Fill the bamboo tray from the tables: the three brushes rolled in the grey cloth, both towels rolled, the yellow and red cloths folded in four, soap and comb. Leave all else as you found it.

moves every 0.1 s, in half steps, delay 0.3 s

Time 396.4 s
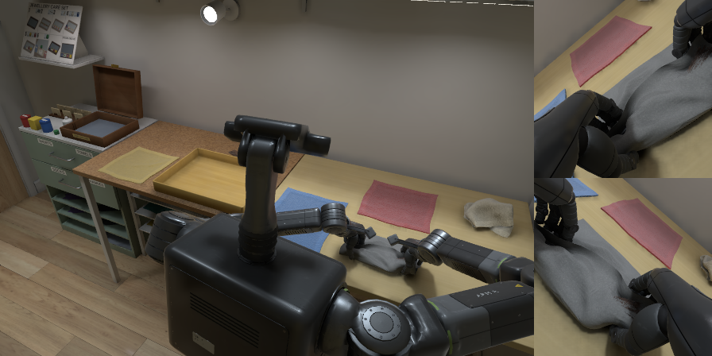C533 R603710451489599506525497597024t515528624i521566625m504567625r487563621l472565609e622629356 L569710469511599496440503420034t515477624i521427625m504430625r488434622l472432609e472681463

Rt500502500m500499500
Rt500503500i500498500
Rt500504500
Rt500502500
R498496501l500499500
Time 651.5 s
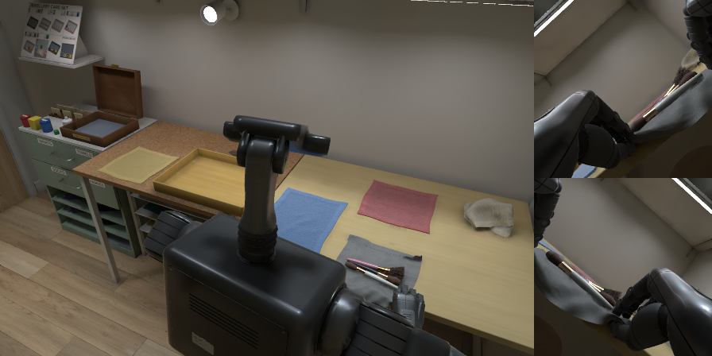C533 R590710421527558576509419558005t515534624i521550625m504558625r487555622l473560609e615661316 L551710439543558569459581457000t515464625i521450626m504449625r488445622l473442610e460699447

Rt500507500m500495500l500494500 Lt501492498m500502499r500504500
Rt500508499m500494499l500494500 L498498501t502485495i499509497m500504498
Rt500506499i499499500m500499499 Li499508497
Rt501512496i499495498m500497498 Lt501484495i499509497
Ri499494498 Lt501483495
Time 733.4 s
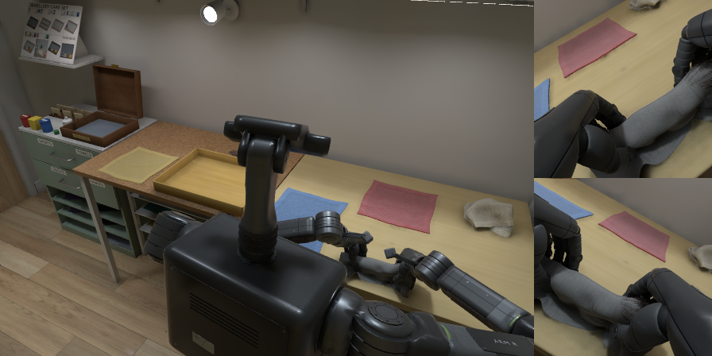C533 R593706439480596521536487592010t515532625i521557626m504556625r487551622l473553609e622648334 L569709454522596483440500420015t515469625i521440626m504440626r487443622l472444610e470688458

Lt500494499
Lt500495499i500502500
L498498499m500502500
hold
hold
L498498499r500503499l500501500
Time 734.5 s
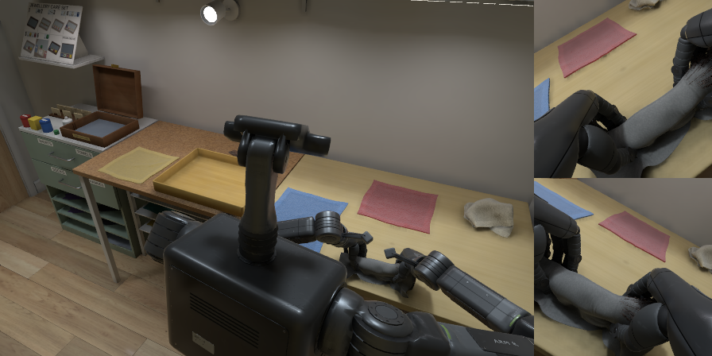C533 R593706439480596521536487592010t515532625i521557626m504556625r487551622l473553609e622648334 L569709454522596483440500420015t515471625i521441626m504441626r487445622l472445610e470688458

hold
hold
Lt500495499
hold
hold
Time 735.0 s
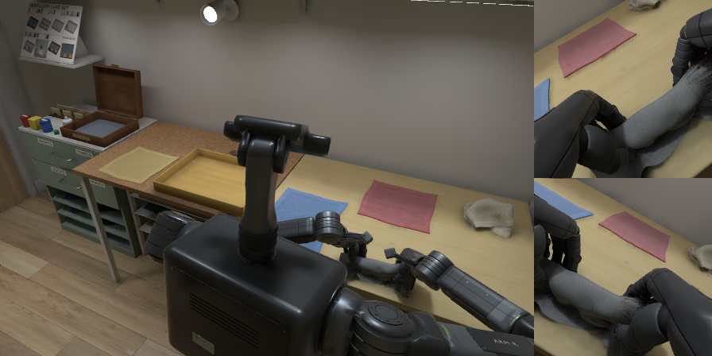C533 R593706439480596521536487593010t515532625i521557626m504556625r487551622l473553609e622648334 L569709454522596483440500420015t515471625i521441626m504441626r487445622l472445610e470688458

hold
hold
hold
hold
hold
hold
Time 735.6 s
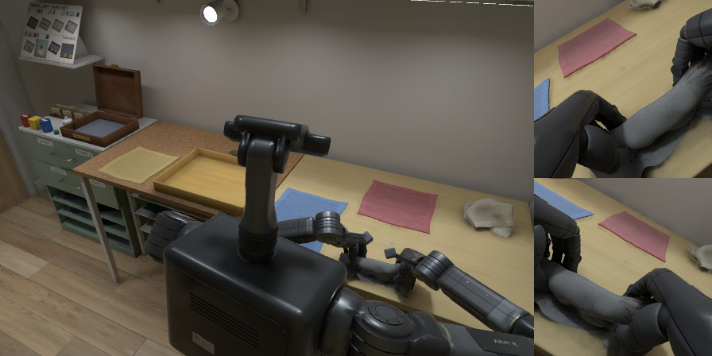C533 R593706439480596521536487593010t515532625i521557626m504556625r487551622l473553609e622648334 L569709454522596483440500420015t515471625i521441626m504441626r487445622l472445610e470688458

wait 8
R498496501 L498494499502500499500
R498494501496500501500 L498488499503500497500
R500492500 L498484499505500497500
R500492500494498502500 L496484501
Re502486508 L496486501503500497500
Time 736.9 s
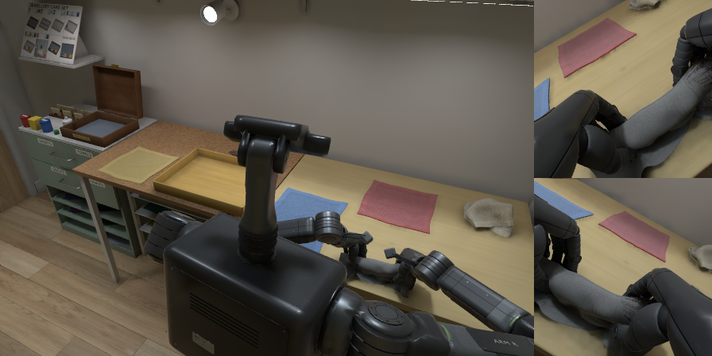C533 R593705440480596521536487593010t515532625i521557626m504556625r487551622l473553609e622648334 L569709454522596484440500420015t515471625i521441626m504441626r487445622l472445610e470688458

R499494502496498501500 L496486501505500497500
R498494501497498503500 L496486499
R498492501495498503500 L498484499506500498500
R500488500498500501500 L498482499
R498484501501500498500 L498482499505500497500
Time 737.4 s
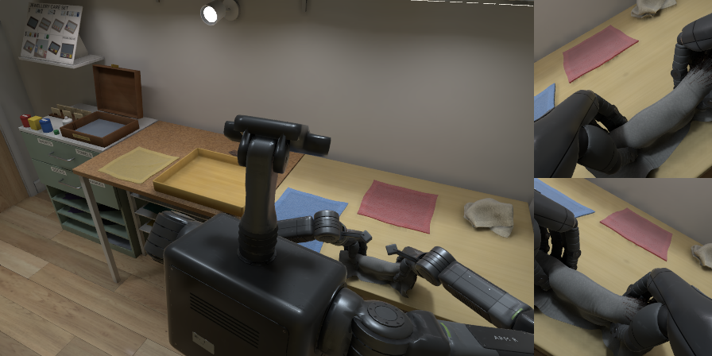C533 R594704440478596517535491593009t515532625i521556626m504556625r487551622l473553609e622645336 L569706454524596488440505420015t515471625i521441626m504441626r487446622l472445610e469687459

R498482501503500497500 L496480501
R498482501505500497500 L496482501505500497500
R498482501 L498480501
R498482501506500498500 L498482501505500497500
R498482501505500497500 L498480501505500497500
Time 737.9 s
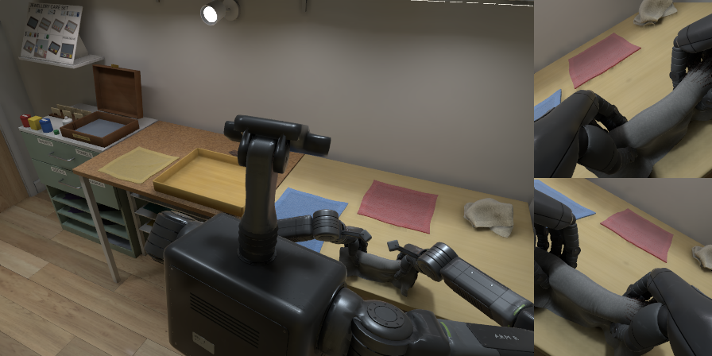C533 R594702440478596517534491594009t515532624i521556626m504556625r487551622l473553609e623644335 L569702454526596491441509420015t515471625i521441626m504441626r487446622l472445610e470686459

R498484501 L498482501e502490508
R498488501 L498486501
R498492501502500499500 L498492501502500499500
hold
R498498499 L498498499
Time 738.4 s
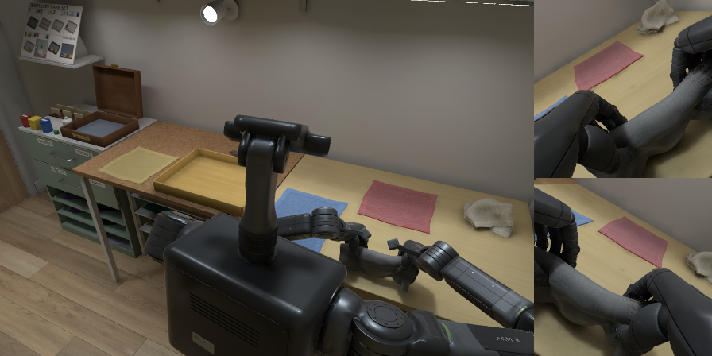C533 R594699440480596521534487593009t515532624i521556626m504556625r487551622l473553609e623644334 L569698455528596495441513421015t515471625i521441626m504441626r487446622l472445609e470685460

hold
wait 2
R497486503 L497486503
R496474507502502499500 L496472507502500499500
R494464510503502497500 L495464512503502497500
R494464510503502497500m500499500 L494466510
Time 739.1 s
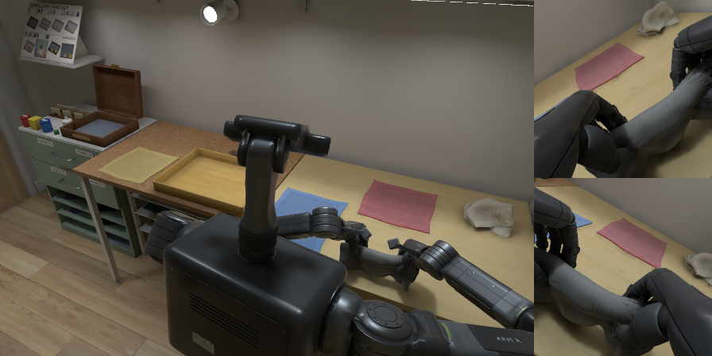C533 R594698440480596521534486593009t515532624i521556626m504556625r487551622l473553609e623644334 L569697455528596495441513421015t515471625i521441626m504441626r487446622l472445610e470684461

R494464510l500499500 L496466509503502497500
R497466511502502499500 L497466511
R493470522504504499500t500503499r500499500 L496470524504502499500
R490474534 L491476535502504499500
R488478540501504498500i500499499 L489478546501504498500
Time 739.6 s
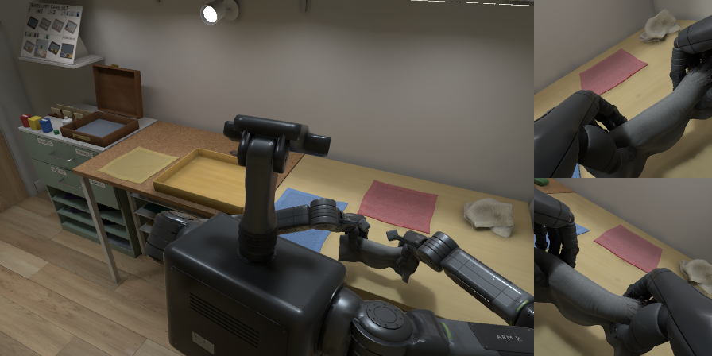C533 R594691443482596523535484592009t515532624i521556626m504556625r487551622l473553609e623642335 L568690457529596497440516422015t515471625i521441626m504441626r487446622l472445609e471682462

R488478540501506498500t500502500 L491478546501506498500
R488478540503506497500 L491478546504506499500e480478520
R490478540503506497500 L491478544504506499500e480478520
R490478540 L491478544501504498500
R489480538502506499500 L492482541501504498500
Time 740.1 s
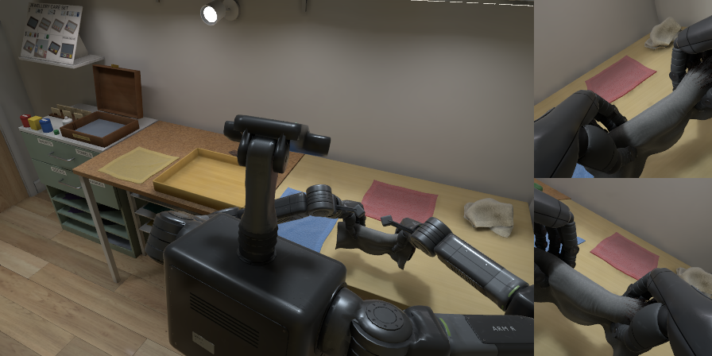C533 R592685452484595526538482591009t515532624i521556625m504556625r487551622l472552609e623642345 L567684467530595498437518424015t515471625i521441626m504441626r487446622l472445609e467677467

R492486525502504499500 L492486527
hold
L498496499
hold
hold
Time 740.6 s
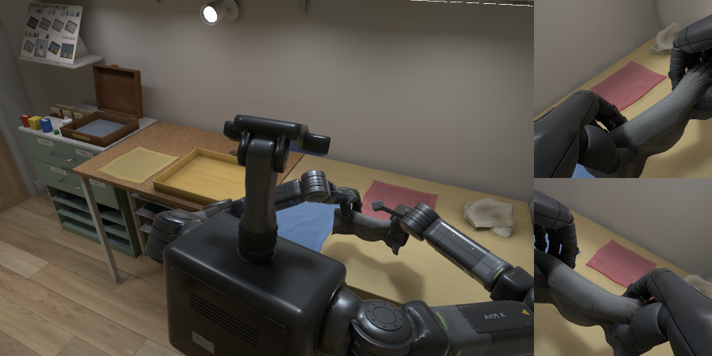C533 R590681460486595528541480589009t515532625i521556625m504556625r487551622l472552609e622642353 L566681476531595498435520427014t515471625i521441626m504441626r487446622l472445609e464674470

hold
hold
hold
R498496499
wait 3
B500501500
B500502500
B500503501
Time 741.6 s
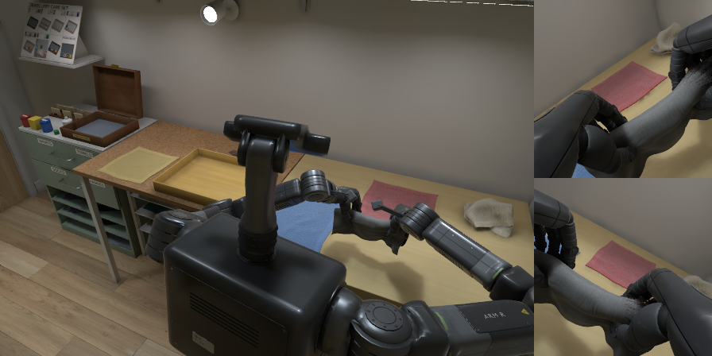C533 R590681460486595528541480589009t515532625i521556625m504556625r487551622l472552609e622642353 L566681476531595498435520427014t515471625i521441626m504441626r487446622l472445609e464674470

B501504501
B501504501
B501505500
B500505501
B501506501
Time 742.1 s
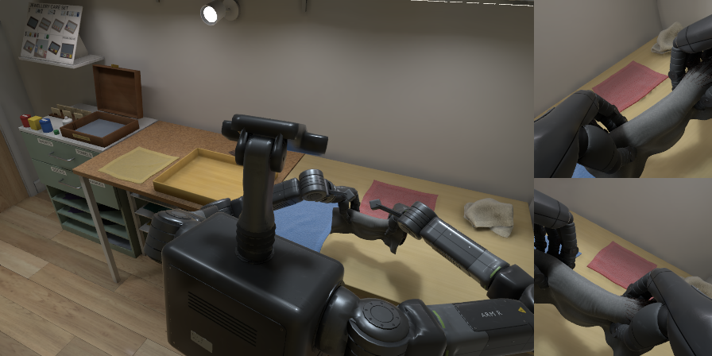C533 R589681461486595528541480589009t515532625i521556625m504556625r487551622l472552609e621641354 L565680477531595499435520427014t515471625i521441626m504441626r487446622l472445609e463674470

B501507501
Lt500495499 B501508501
B501508501
B501509502
B501509502
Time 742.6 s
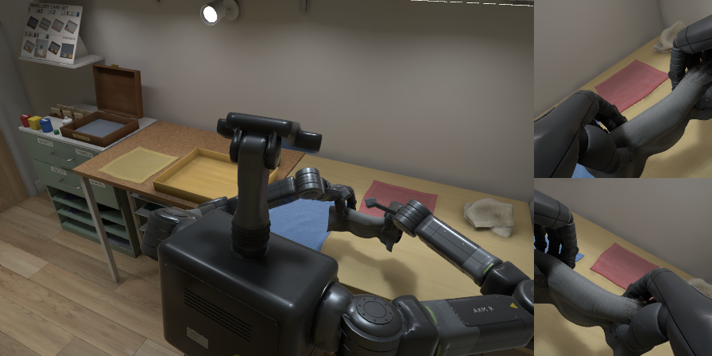C533 R587681463486595528541480589009t515532625i521556625m504556625r487551622l472552609e619641356 L562680479531595499435520426014t515471625i521441626m504441626r487446622l472445609e460674472

B501509502
B501510501
B501511501
B501511502
B502511502
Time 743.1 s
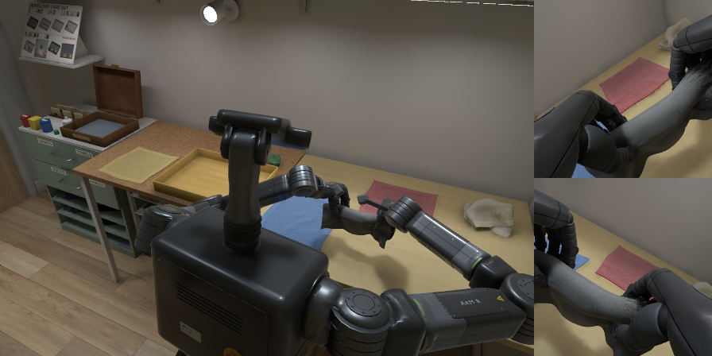C533 R582681467485595528540480589009t515532625i521556625m504556625r487551622l472552609e614641361 L557680483531595499436520426014t515470625i521441626m504441626r487446622l472445609e455674476

B502511502
B501511502
B501511502
B501511502
B502511502
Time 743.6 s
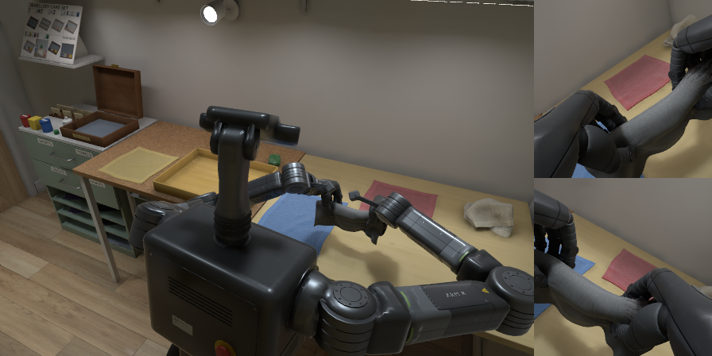C533 R577681472485595528540480590009t515532625i521556625m504556625r487551622l472552609e610642365 L552681487531595499436520426014t515470625i521441626m504441626r487446622l472445609e450674479

B502511502
B501511501
B501511501
B501511502
L498496499 B501510502
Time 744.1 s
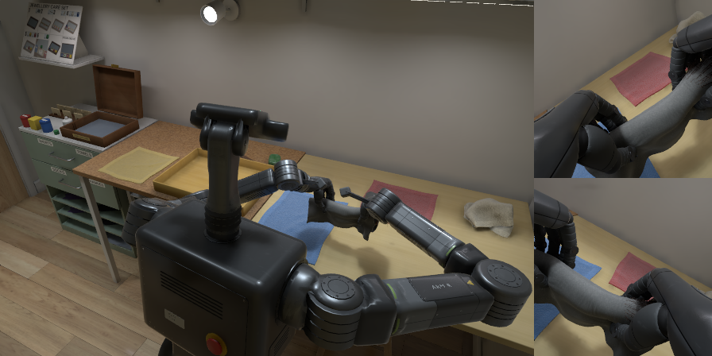C533 R572681476485595528539480590009t515532625i521556625m504556625r487551622l472552609e606641370 L547681491531595499437520425014t515470625i521441626m504441626r487446622l472445609e445674483

R498498501 B501510502
B501510501
B502509501
B501508501
B501508502
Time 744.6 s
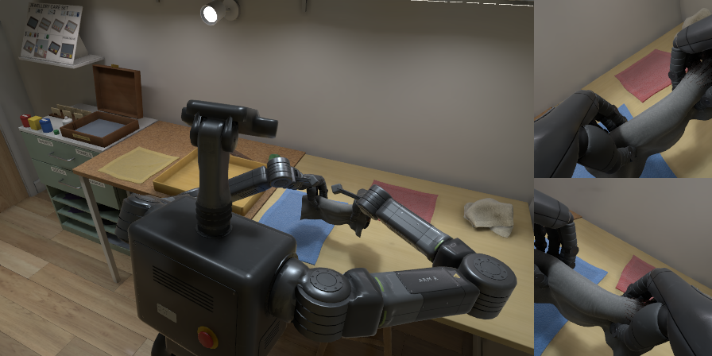C533 R567681480485595528539480590009t515532625i521556625m504556625r487551622l472552609e602641373 L542680495531595499437520425014t515470625i521441626m504441626r487446622l472445609e441674485

B501508502
B501507501
B501506501
B501505501
B501505501
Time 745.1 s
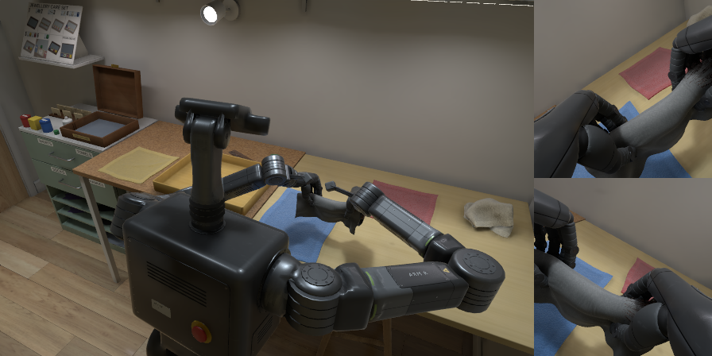C533 R563681483485595528538480590009t515532625i521556625m504556625r487551622l472552609e599642377 L538680498531595500438520425014t515470625i521441626m504441626r487446622l472445609e437674488

B500504500
B500503500
B500502501
B500502501
hold
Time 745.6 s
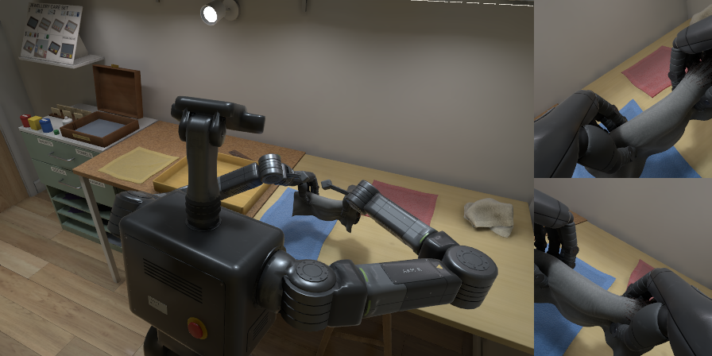C533 R561681485485595528538480590009t515532625i521556625m504556625r487551622l472552609e596642379 L536681500531595499438520424014t515470625i521441626m504441626r487446622l472445609e434674490

hold
hold
B500501500
B501502500
B501503500
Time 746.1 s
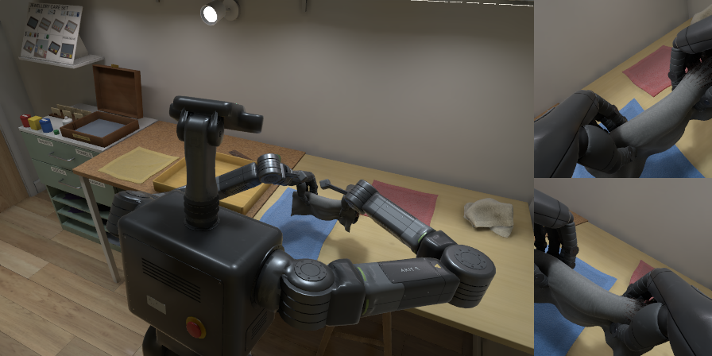C533 R560681485485595528538480590009t515532625i521556625m504556625r487551622l472552609e596642379 L535680500531595500438520424014t515470625i521441626m504441626r487446622l472445609e433674490

B501504501
B500505501
B500505501
B500506501
B501506501
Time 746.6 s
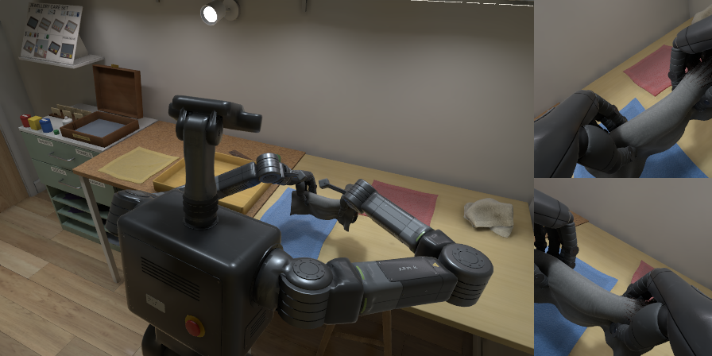C533 R559681487485595528538480590009t515532625i521556625m504556625r487551622l472552609e595642381 L534681501531595500438520424014t515470625i521441626m504441626r487446622l472445609e432674491

B501507501
B501507501
B501508501
B501508501
B501509501
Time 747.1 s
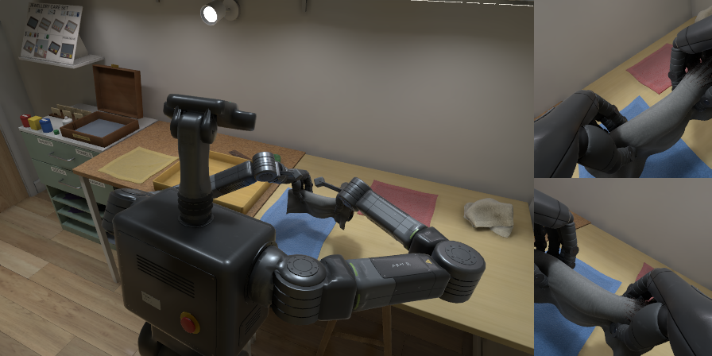C533 R556681489485595528538480590009t515532625i521556625m504556625r487551622l472552609e592642383 L531680503531595500438520424014t515470625i521441626m504441626r487446622l472445609e430674493

B501510502
B501510502
B501510502
B502510502
B502511502
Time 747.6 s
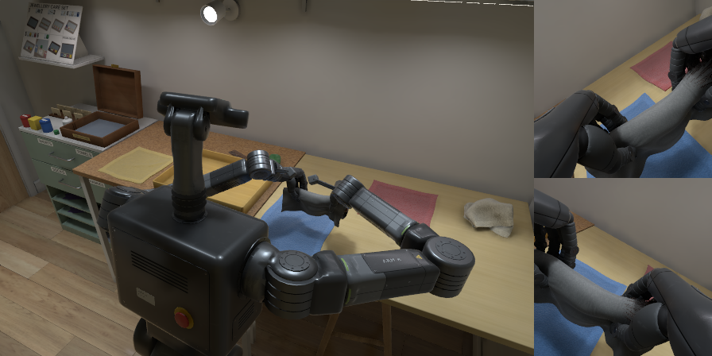C533 R552681492484595527537480591009t515532625i521556625m504556625r487551622l472552609e589642386 L527680506531595500439520424014t515470625i521441626m504441626r487446622l472445609e425674495

B501511502
B501511501
B501511501
B502511502
B502512502
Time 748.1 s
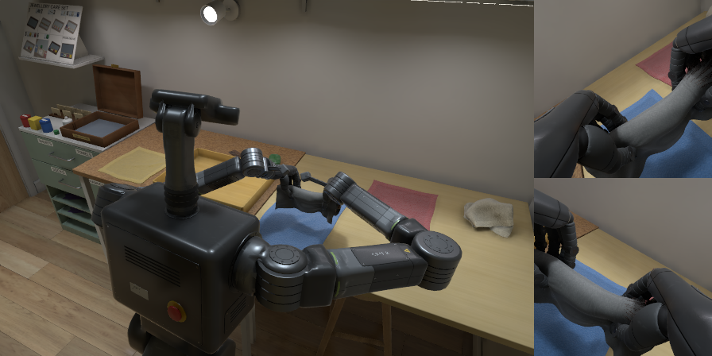C533 R546681496484595527536480591009t515532625i521556625m504556625r487551622l472552609e584642391 L521681511531595500439520423014t515470625i521441626m504441626r487446622l472445609e419674499

B502512502
B501511502
B501511502
B501511502
B501511502
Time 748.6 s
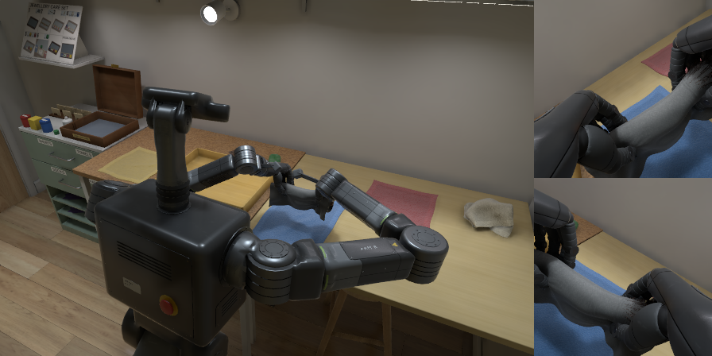C533 R541681501484595527536480591009t515532625i521556625m504556625r487551622l472552609e579642396 L516681515531595500440520423014t515470625i521441626m504441626r487446622l472445609e414674502

B501510502
B501510501
B502510501
B502510502
B501510502
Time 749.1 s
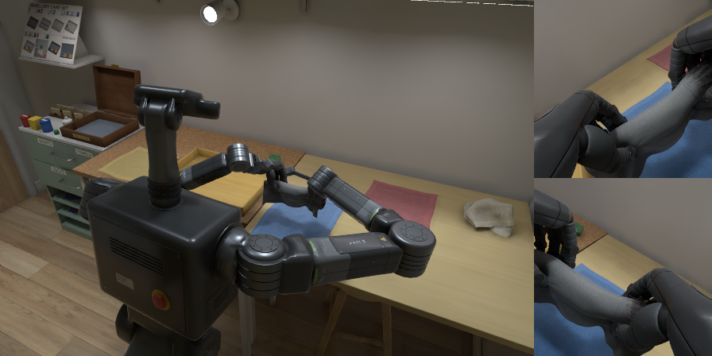C533 R536681504484595527535480591009t515532625i521556625m504556625r487551622l472552609e575642399 L511680518531595501440520422014t515470625i521441626m504441626r487446622l472445609e410674505

B501509501
B501508501
B501508501
B501507502
B501507501
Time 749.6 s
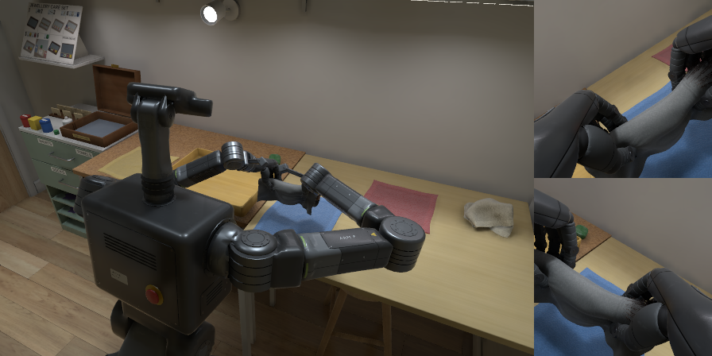C533 R531681508484595527535480592009t515532625i521556625m504556625r487551622l472552609e571642403 L506680522531595501441520422014t515470625i521441626m504441626r487446622l472445609e405674508

B501506501
B500506501
B500505501
B500504501
B501503500
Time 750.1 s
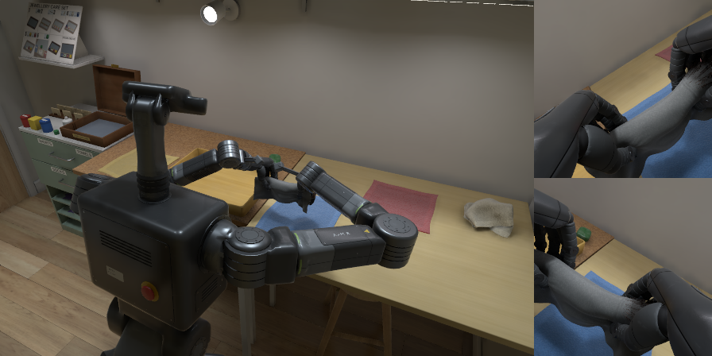C533 R528681510484595527534480592009t515532625i521556625m504556625r487551622l472552609e568642406 L503680524531595501441520422014t515470625i521441626m504441626r487446622l472445609e402674510

B501502500
B500502500
hold
hold
B500501500
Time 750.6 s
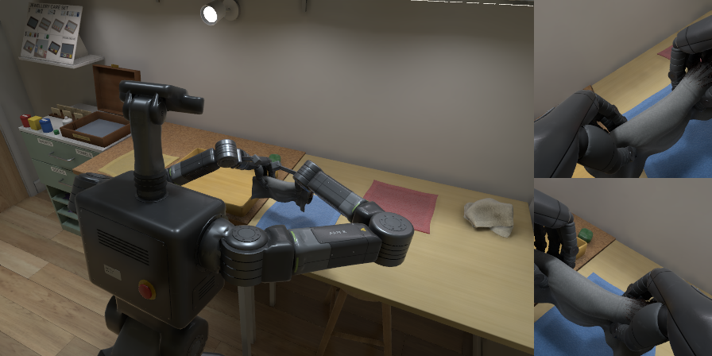C533 R527681512484595527534480592009t515532625i521556625m504556625r487551622l472552609e566642407 L501680525531595501441520422014t515470625i521441626m504441626r487446622l472445609e400674511

B501502500
B501503501
B501504501
B500506501
B501507501
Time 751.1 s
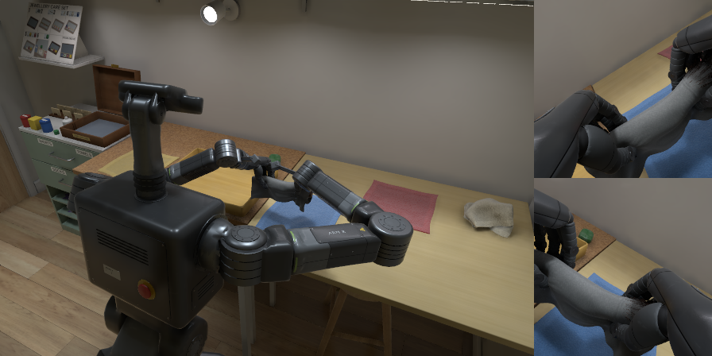C533 R526681512484595527534480592009t515532625i521556625m504556625r487551622l472552609e566642408 L500680526531595501441520422014t515470625i521441626m504441626r487446622l472445609e399674512

B501508501
B501508501
B501509502
B501510502
B501511502
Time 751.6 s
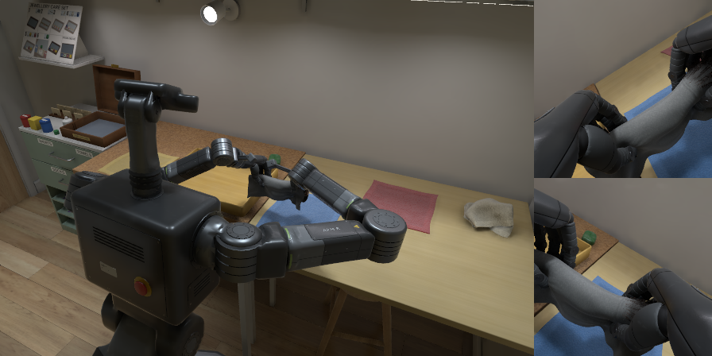C533 R523681514483595527534480592009t515532625i521556625m504556625r487551622l472552609e563642410 L497680528531595501441520422014t515470625i521441626m504441626r487446622l472445609e396674513

B501511501
B502511502
B502511502
B501510502
B501510501
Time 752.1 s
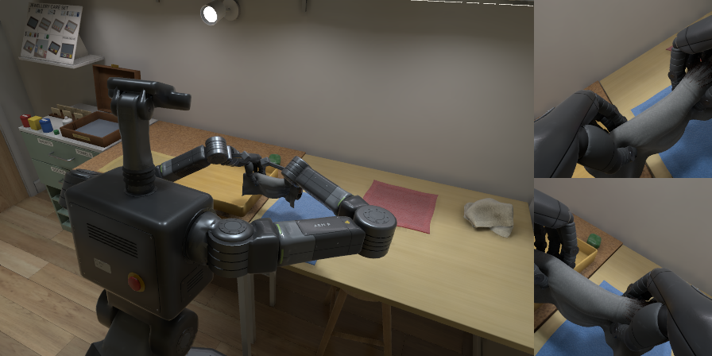C533 R518681518483595527533480592009t515532625i521556625m504556625r487551622l472552609e559642414 L492680531531595501442520421014t515470625i521441626m504441626r487446622l472445609e391674516

B501510501
B501510502
B501508502
B501507501
B501506501
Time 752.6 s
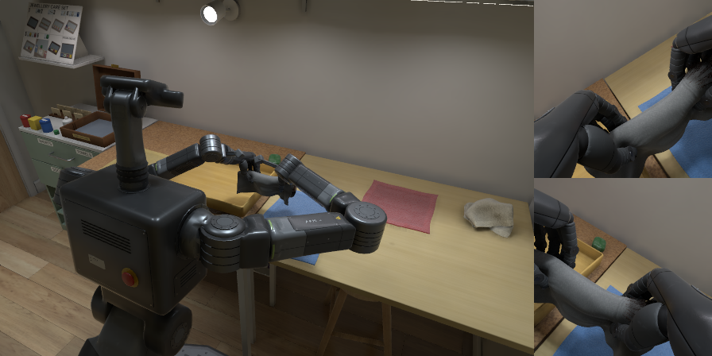C533 R512681522483595527533480592009t515532625i521556625m504556625r487551622l472552609e554642418 L486680535531595501442520421014t515470625i521441626m504441626r487446622l472445609e385674519

B501506501
B501504501
B500503500
hold
hold
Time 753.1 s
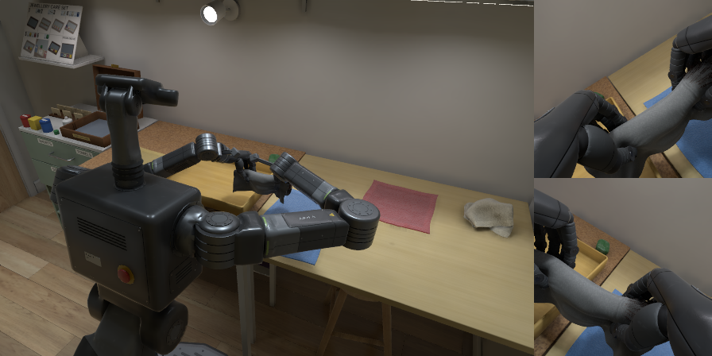C533 R509681524483595527532480592009t515532625i521556625m504556625r487551622l472552609e551642421 L483680537531595502443520421014t515470625i521441626m504441626r487446622l472445609e382674521

B500501500
hold
B501503501
B501504501
B501505501
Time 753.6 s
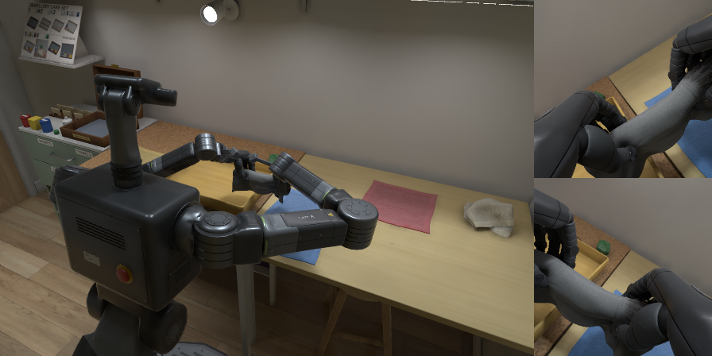C533 R509681524483595527532480592009t515532625i521556625m504556625r487551622l472552609e551642421 L483680537531595502443520421014t515470625i521441626m504441626r487446622l472445609e382674521

B500506501
B501507501
B501507501
B501507501
B501508502
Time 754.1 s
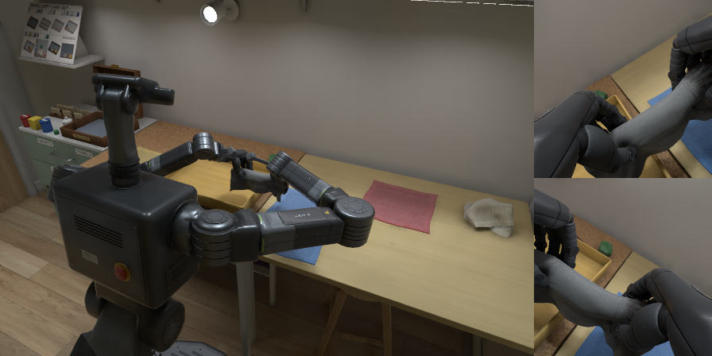C533 R506681526483595527532480593009t515532625i521556625m504556625r487551622l472552609e549642423 L480680539531595502443520420014t515470625i521441626m504441626r487446622l472445609e380674522

B501509502
B501510502
B501511501
B501511501
B502511502
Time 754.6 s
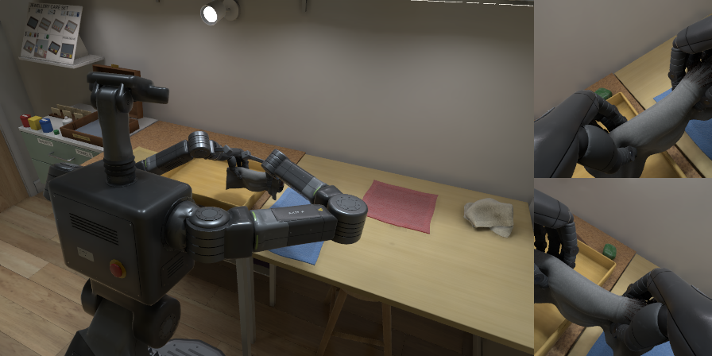C533 R502681529483595526531480593009t515532625i521556625m504556625r487551622l472552609e545642426 L476680542531595502443520420014t515470625i521441626m504441626r487446622l472445609e376674525

B502511502
B502511502
B501511502
B501511502
B501511501
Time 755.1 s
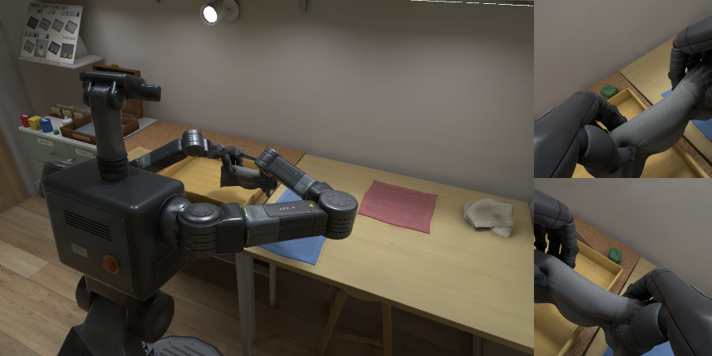C533 R496681533483595526531480593009t515532625i521556625m504556625r487551622l472552609e540642430 L470681546531595502444520420014t515470625i521441626m504441626r487446622l472445609e369674528

B501511501
B501510502
B501510502
B502510502
B502509501
